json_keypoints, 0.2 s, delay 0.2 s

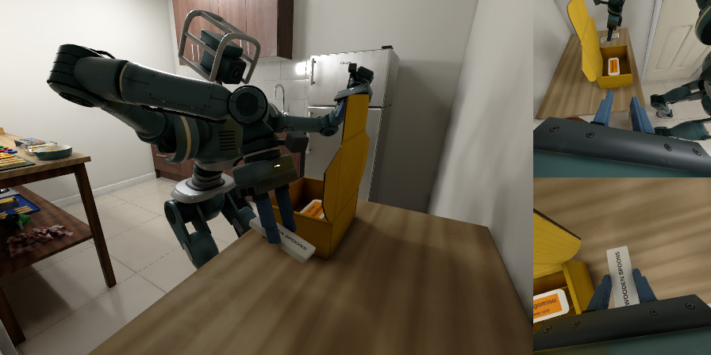R 544 -315 97, 37 -5 -93, 4 -100 7, 38. L 437 168 246, 7 -81 -58, -97 9 -24, 30. Base. Camera 745 -599 313, -60 73 -33, 77 64 0
{"right": {"points": [499.2, -308.7, 208.1, 542.6, -286.3, 94.7, 544.7, -344.2, 98.9]}, "left": {"points": [428.7, 265.4, 316.3, 413.2, 170.7, 240.1, 461.2, 166.1, 252.2]}, "base": [0.0, 0.0, 0.000]}

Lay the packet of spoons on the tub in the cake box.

{"right": {"points": [491.3, -306.6, 236.7, 519.7, -273.7, 121.6, 536.8, -325.3, 123.9]}, "left": {"points": [448.5, 240.1, 319.9, 433.9, 143.1, 246.4, 482.4, 140.6, 256.9]}, "base": [0.0, -0.2, 0.000]}
